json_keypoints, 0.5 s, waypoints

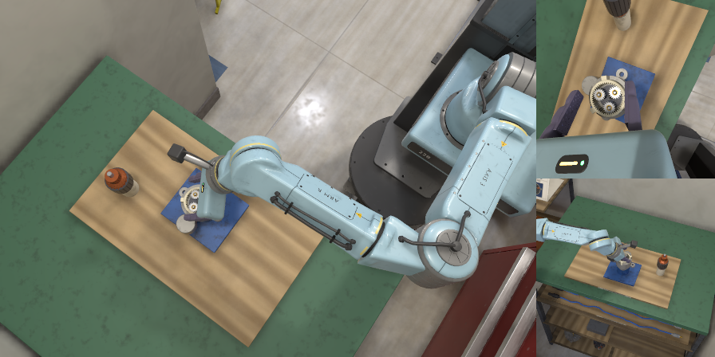R 586 -406 144, 35 -55 -76, -85 -53 -1, 65. Base. Camera 660 -175 975, -19 -14 -97, -59 81 0
{"arm": {"points": [544.1, -340.3, 235.5, 622.1, -383.9, 144.8, 549.9, -428.7, 144.1]}, "base": [0.0, 0.0, 0.000]}

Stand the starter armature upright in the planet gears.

{"arm": {"points": [568.8, -493.4, 195.2, 664.7, -527.3, 116.7, 597.8, -590.3, 115.9]}, "base": [-0.2, 0.0, 0.000]}
